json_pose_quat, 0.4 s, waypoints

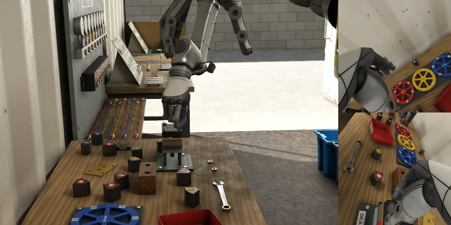R 528 -191 975, 0 0 -100, 35 94 0, 1, tips 17 37 123, 19 61 123, 7 47 72, -11 44 64. L 498 342 1266, 0 0 -100, -100 0 0, 104, tips 9 10 133, 25 -112 135, 6 -113 135, -11 -113 131. Base. Camera 571 1071 1349, -1 -97 -25, -100 2 -2
{"right": {"position": [0.528, -0.191, 0.975], "rotation": [0.001, 0.177, 0.984, 0.001], "gripper": 0.001, "thumb": [0.017, 0.037, 0.123], "index": [0.019, 0.061, 0.123], "middle": [0.007, 0.047, 0.072], "ring": [-0.011, 0.044, 0.064]}, "left": {"position": [0.498, 0.342, 1.266], "rotation": [0.000, 0.708, -0.706, -0.001], "gripper": 0.104, "thumb": [0.009, 0.010, 0.133], "index": [0.025, -0.112, 0.135], "middle": [0.006, -0.113, 0.135], "ring": [-0.011, -0.113, 0.131]}, "base": [0.000, 0.000, 0.000]}

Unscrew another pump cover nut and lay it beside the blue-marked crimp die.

{"right": {"position": [0.529, -0.192, 0.974], "rotation": [-0.003, -0.280, 0.960, -0.002], "gripper": 0.000, "thumb": [0.019, 0.051, 0.117], "index": [0.021, 0.050, 0.118], "middle": [0.007, 0.048, 0.068], "ring": [-0.011, 0.045, 0.061]}, "left": {"position": [0.499, 0.342, 1.265]}}
